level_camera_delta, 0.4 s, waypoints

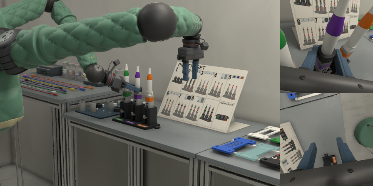R 203 317 1836, 0 100 0, -71 0 -70, 46. L -14 425 2129, 92 37 14, 15 0 -99, 37. Camera 591, 0 20 98, 100 0 0

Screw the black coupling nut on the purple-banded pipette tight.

R500500499500500500500 L500500500500498500515
